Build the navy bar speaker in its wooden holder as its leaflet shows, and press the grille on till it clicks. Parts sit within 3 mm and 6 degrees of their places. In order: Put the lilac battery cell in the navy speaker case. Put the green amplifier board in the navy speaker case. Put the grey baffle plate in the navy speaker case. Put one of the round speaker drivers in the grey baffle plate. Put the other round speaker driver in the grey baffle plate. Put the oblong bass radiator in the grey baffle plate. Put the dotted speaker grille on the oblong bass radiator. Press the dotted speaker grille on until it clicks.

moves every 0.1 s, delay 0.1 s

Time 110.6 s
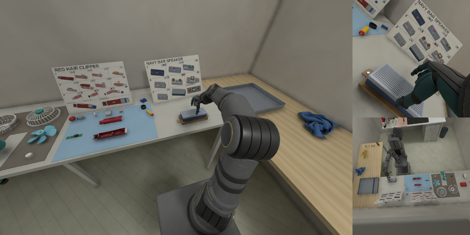C544 R529614390488599504473493596045t515501605i513580605m505536563e539550288 E484544

Rt545558475i507535480m498567537
Rt521568462i508527482m499584513
Rt495555465m500572486
Ri503506494
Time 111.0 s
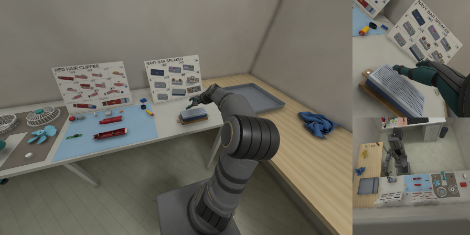C544 R529615390488599503473493596037t566552584i519613589m503592606e539550288 E484544

Rt490512492i500500501m501510492
Rt496498502i495482515m500484511
Rt494484509i492454524m500440516
Rt484472510i493433519m501416488
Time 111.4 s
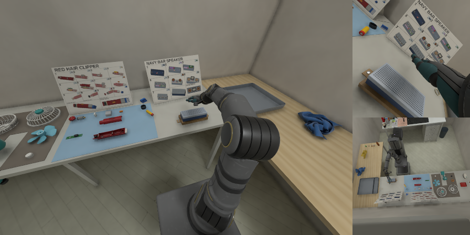C544 R529615390488599504473493596023t551583565i521615588m504623591e539550288 E484544

Rt474463502i497442507m502431465
Rt476468495i500466499m502466462
Rt482479494
Rt492490497i500496499
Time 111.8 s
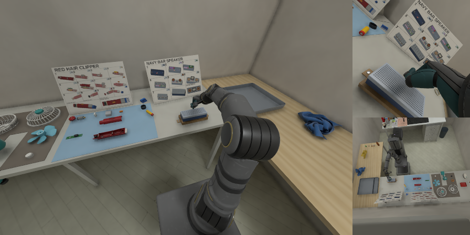C544 R529615390488599504473493596000t528549572i514548607m505538572e539550288 E484544

Rt497496498m500500495
R501502501t497497498i500495499
R502507501
R502510502
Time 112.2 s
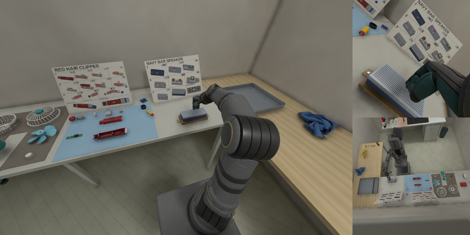C544 R529615390488599504473493596000t519538568i514543605m505537563e539550289 E484544

R502512501i500499500
R501511501
R500510501
R500509501
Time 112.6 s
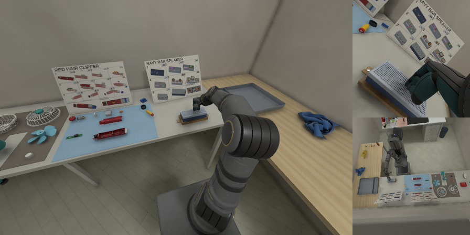C544 R530618390488599503473493596000t517537567i514540604m505537562e540550290 E484544

R500509500
R500510500
R500512499
R500513499i500502501
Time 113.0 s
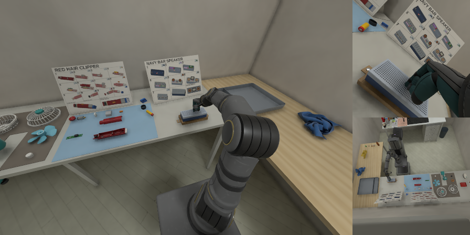C544 R530619391488599505473492596000t517537567i515539604m505537562e540550290 E484544

R500513499
Ri499503501
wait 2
R500515499i499504501
R500517499
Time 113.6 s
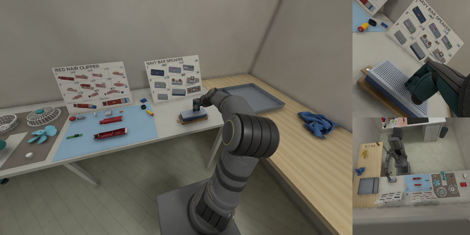C545 R530622390488599505473492596000t517537567i515538604m505537562e541553289 E484544

R500519499
R500520499i499503501
hold
hold
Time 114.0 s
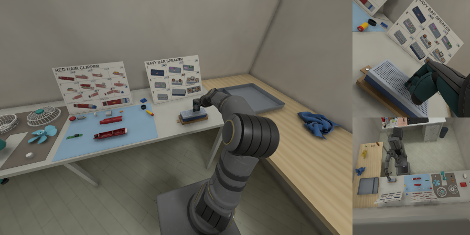C545 R530622390488599506473491596000t517536568i515537604m505537562e541554290 E484544

Ri499504502
Ri499505502
Ri499506502
Ri499508502
R500518498i498509503
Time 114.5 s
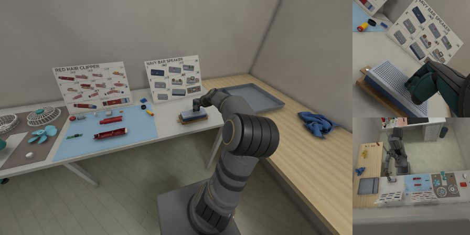C545 R530622390488599506473491596000t517537567i515538604m505537562e541554290 E484544

R500507498i498508502
R500493499i498509503
R503473501497499503500i499507502
R507453502496500506500i499508502
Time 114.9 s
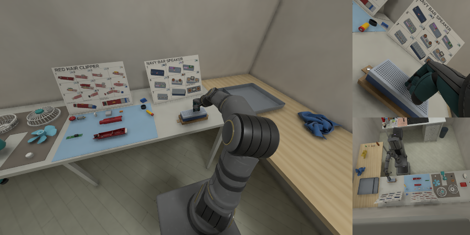C544 R530619391488599504473493596000t517537567i514541605m505537562e540550291 E484544

R514446504494499512500i500501500
R519453506491499517500i500498499
R522463507490499521500i500498499
R523470507490499521500
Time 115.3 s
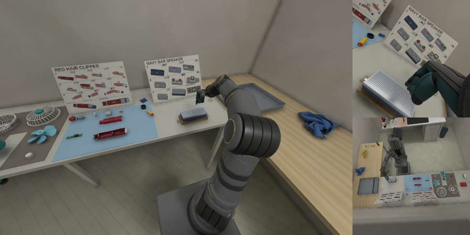C544 R534604391475597497473496596000t517537567i515540604m505537562e542551291 E484544

R520477506491499519500
R516483505493499515500i500501501
R510490503
R505495502
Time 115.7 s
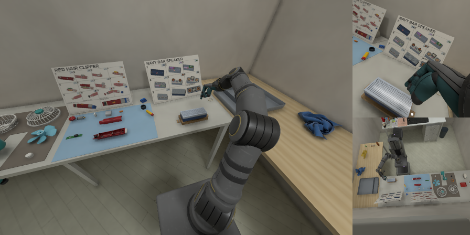C544 R539596393456589488472500596000t517537567i515539604m505537562e549556298 E484544

R502498501499500502500i500501500
hold
hold
Ri500499500
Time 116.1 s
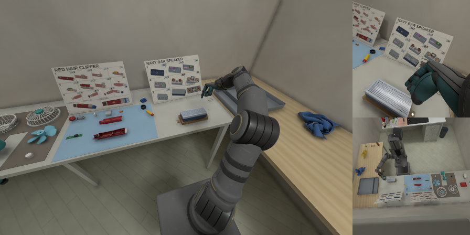C544 R540595393455588487472500596000t517537567i515540604m505537562e550557299 E484544

Ri500501500
Rt500501507i499508503m500500504
Rt499493525i499524504m499503519
Rt497473536i500535503m498521536
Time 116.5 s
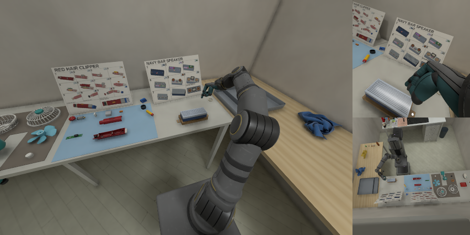C544 R540595393455588487472500596000t517537571i514542605m505537564e550557299 E484544

Rt496457529i502538499m499541537
Rt497460514i501530496m500549524
Rt498474501i502519496m500532508
Rt499488498i503511497m500518501
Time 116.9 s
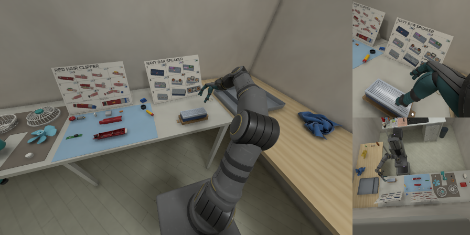C544 R540595393455588487472500596077t513494605i515585606m504583606e550557299 E484544

hold
hold
hold
hold
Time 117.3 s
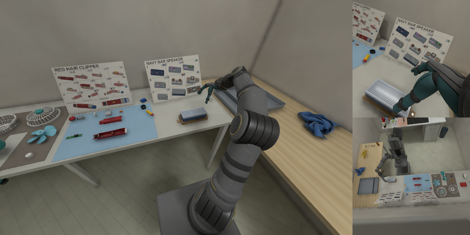C544 R540595393455588487472500596080t512489603i518588605m504589606e550557299 E484544

hold
hold
hold
hold
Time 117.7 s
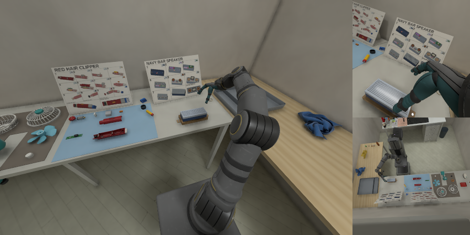C544 R540595393455588487472500596080t512489603i518588605m504589606e550557299 E484544

hold
hold
hold
hold
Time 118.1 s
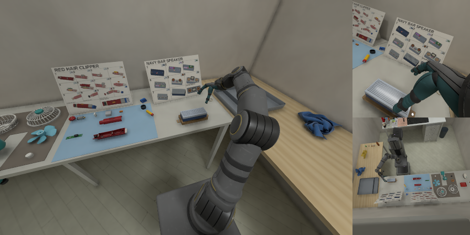C544 R540595393455588487472500596080t512489603i518588605m504589606e550557299 E484544

done
